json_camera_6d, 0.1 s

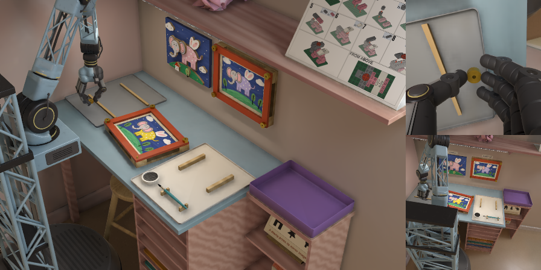R -535 -177 2631, -10 84 53, -91 14 -38, 21, tips 0 -22 175, 30 19 178, 0 23 178, -30 17 177. Base. Camera 1482, 0 -82 -58
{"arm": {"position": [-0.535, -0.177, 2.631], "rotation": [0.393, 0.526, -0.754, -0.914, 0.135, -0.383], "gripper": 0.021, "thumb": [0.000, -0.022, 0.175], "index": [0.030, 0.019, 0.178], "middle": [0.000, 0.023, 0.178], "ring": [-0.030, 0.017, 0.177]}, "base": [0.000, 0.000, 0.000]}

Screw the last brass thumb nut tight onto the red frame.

{"arm": {"position": [-0.504, -0.150, 2.594], "rotation": [0.353, 0.518, -0.779, -0.929, 0.096, -0.358], "gripper": 0.006, "thumb": [0.000, -0.018, 0.174], "index": [0.030, 0.019, 0.178], "middle": [0.000, 0.016, 0.176], "ring": [-0.030, 0.018, 0.177]}, "base": [0.000, 0.000, 0.000]}
